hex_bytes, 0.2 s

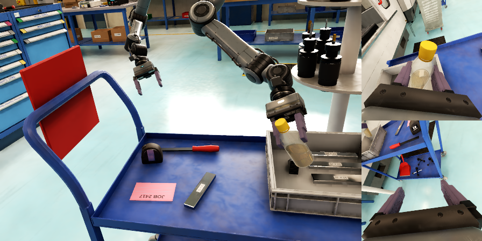R -188 450 1214, 24 68 -70, -95 30 -4, 94. L 251 403 612, -9 49 -86, -81 47 35, 50. Base. Camera 1223, -4 46 89, 100 10 0

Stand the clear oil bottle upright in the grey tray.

8008008008008008000007B577E8568478D74B093D800800800
